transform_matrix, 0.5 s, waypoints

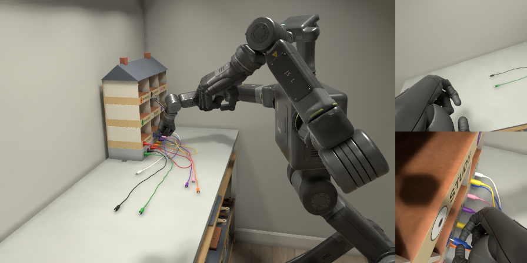R 599 -487 65, 50 21 -84, -20 -92 -34, 0, tips 18 36 106, 18 56 109, 6 46 62, -10 43 56, -22 42 51. L 335 327 401, 0 -29 -96, -100 0 0, 10, tips 17 -29 106, 18 -65 108, 6 -43 74, -10 -40 66, -21 -39 59. Base. Camera 365 1132 602, 2 -95 -30, -100 -2 -1
right matrix: 0.841 -0.196 0.504 0.599 -0.337 -0.919 0.206 -0.487 0.423 -0.344 -0.839 0.065; gripper: 0.000; thumb: 0.018 0.036 0.106; index: 0.018 0.056 0.109; middle: 0.006 0.046 0.062; ring: -0.010 0.043 0.056; little: -0.022 0.042 0.051
left matrix: -0.002 -1.000 0.001 0.335 -0.956 0.001 -0.293 0.327 0.293 -0.001 -0.956 0.401; gripper: 0.010; thumb: 0.017 -0.029 0.106; index: 0.018 -0.065 0.108; middle: 0.006 -0.043 0.074; ring: -0.010 -0.040 0.066; little: -0.021 -0.039 0.059
base: 0.000 0.000 0.000

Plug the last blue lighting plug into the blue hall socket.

right matrix: 0.806 -0.223 0.548 0.605 -0.371 -0.912 0.175 -0.487 0.461 -0.345 -0.818 0.070; gripper: 0.001; thumb: 0.022 0.062 0.087; index: 0.024 0.030 0.087; ring: -0.010 0.043 0.055
left matrix: -0.001 -1.000 -0.001 0.335 -0.956 0.001 -0.294 0.327 0.294 0.000 -0.956 0.401; ring: -0.010 -0.040 0.065; little: -0.021 -0.038 0.057
